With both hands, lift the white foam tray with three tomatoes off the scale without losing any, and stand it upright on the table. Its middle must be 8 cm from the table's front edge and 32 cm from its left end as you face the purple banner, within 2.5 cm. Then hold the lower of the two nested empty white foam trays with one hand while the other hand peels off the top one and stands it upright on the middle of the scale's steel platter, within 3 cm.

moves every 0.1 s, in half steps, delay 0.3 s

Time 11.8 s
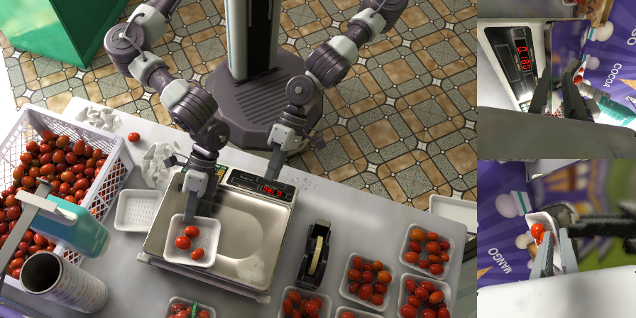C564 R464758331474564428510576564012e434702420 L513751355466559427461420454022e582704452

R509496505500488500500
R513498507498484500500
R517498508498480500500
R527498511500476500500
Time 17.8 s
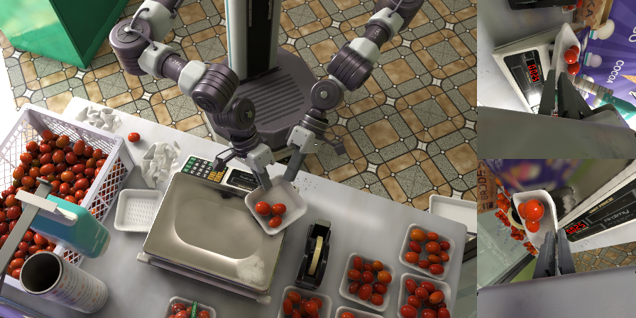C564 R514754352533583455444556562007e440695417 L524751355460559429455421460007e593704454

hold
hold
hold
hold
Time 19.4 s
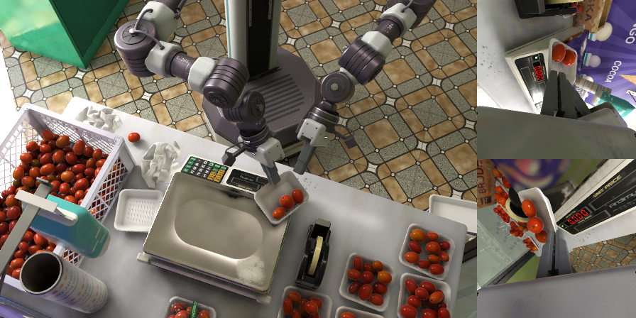C564 R519753355534583456444556562001e442694416 L529749358460559430455421459002e600703455

R485496494495486491500 L503494506
R483498492495482491500
R479498490495480489500 L498500502500498502500
R477498491495480489500 L494500499502496502500
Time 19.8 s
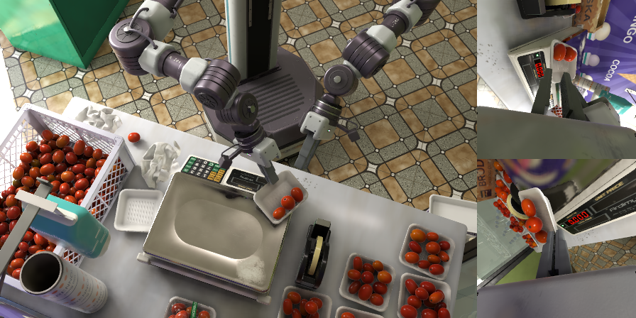C564 R517753354540581457442559557001e438696418 L531747361460559430455421459020e603702456

R477500489495482489500 L487502495502496504500
R477500489495482489500 L481504494502494504500
R477504491495486491500 L475508491504494504500
R479504492497488492500 L470508487504492504500
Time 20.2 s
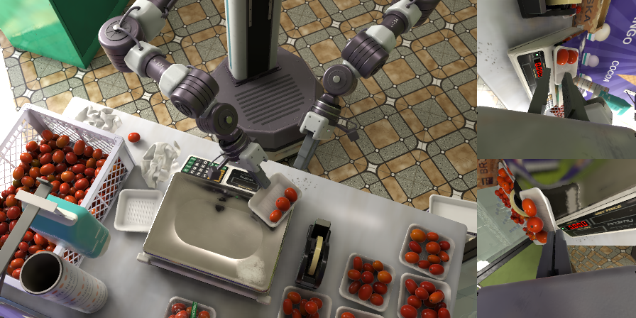C564 R513753352551576460440565546001e431698422 L530747360461559430456421458022e602702456

R481506494497490494500 L468508487505492506500
R483506494498494496500 L470510487505492506500
R488508497 L474508487505492506500
R492508499 L477506489504492504500
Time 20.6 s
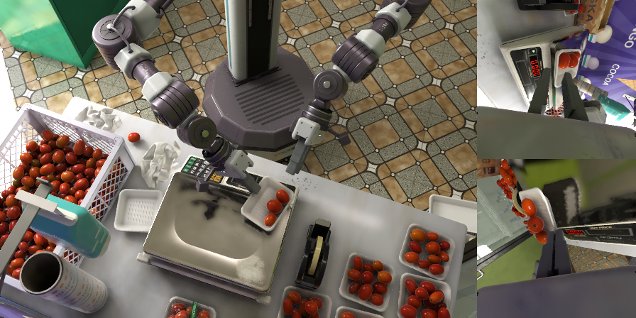C564 R508754349561571465440570537001e427700424 L525749358462560430460421454022e595703454

R496508500 L485504494
R498506500 L492504497502496502500
L498502500
R502500504500498500510 L498500502
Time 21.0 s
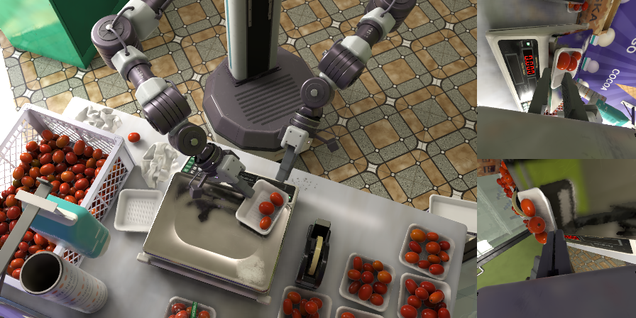C564 R505756347563570466440572535001e427701425 L519751354464562430466421449022e586704452

R502498504500498500503
R502496502500500500507
R504494502
R504494502
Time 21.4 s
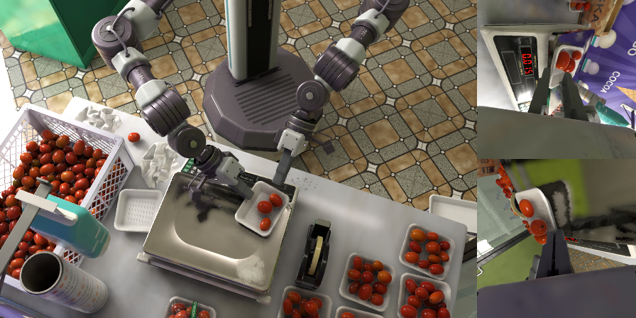C564 R504757347563570466440572535002e427701425 L518752353465562430467422447022e583704452

hold
hold
hold
hold
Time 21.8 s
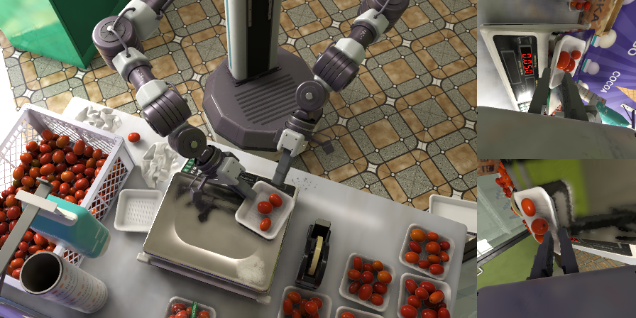C564 R505757347563570466440572535013e427701425 L517752353465562430467422447022e583704452

hold
R496500502501506512500 L488508501
R494502501505512524500 L478518499498500498495
R494504501507512529500 L479520496
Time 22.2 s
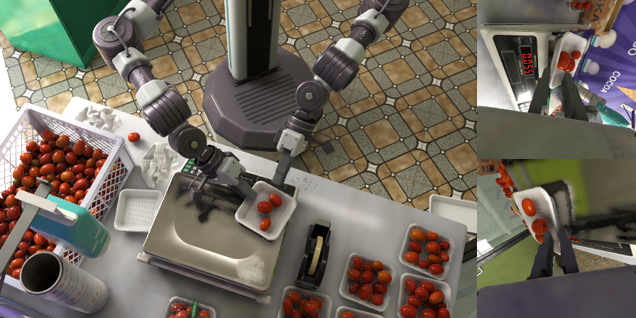C564 R505757347563570466440572535013e427701425 L517752353465562430467422447022e583704452

R494506501505512528500 L491514491500498498492
R498506500502508518500 L495510491
R502506500 L495506494
R502504500 L498504500
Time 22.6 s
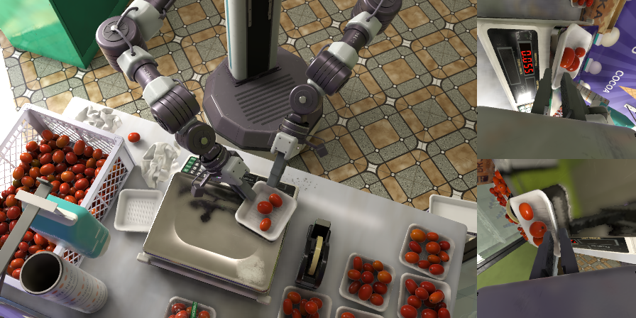C564 R504758347551578465433562541013e431698422 L514755352466562429466422448017e578706452

R504502502 L498502502
hold
hold
hold
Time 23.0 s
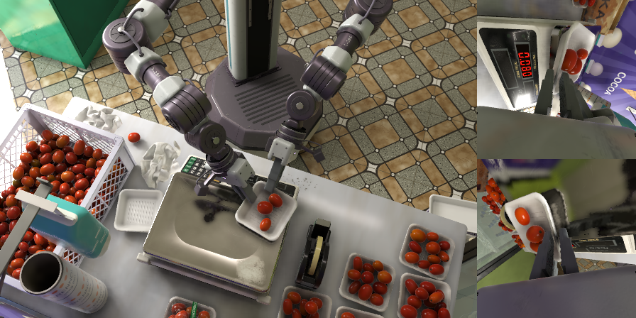C564 R504759346544583464430556544013e435697420 L513757350466562429466422447013e574706452

R500500502500500500487 L502498504498500500493
hold
hold
hold
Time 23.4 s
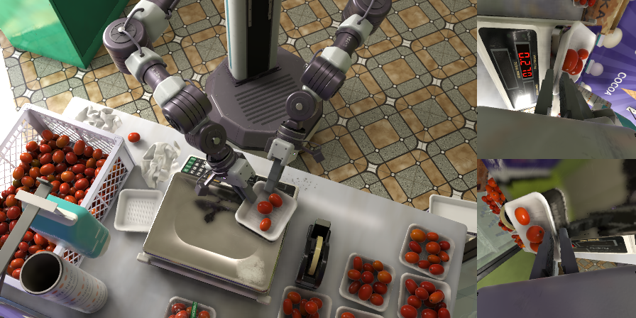C564 R504759346544583464430556544013e435697419 L513758350466562429466422447013e573706452

hold
L502496504500500502497
hold
hold
